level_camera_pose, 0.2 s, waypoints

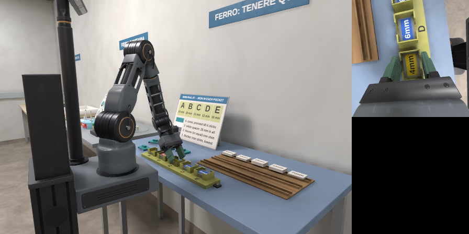R -1 351 982, 40 77 -50, -79 0 -62, 49. Base. Camera 395, 0 17 99, 100 2 0
R500588496540577450421500438049 B500500500

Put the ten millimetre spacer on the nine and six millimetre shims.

R501584496540577450421500438049
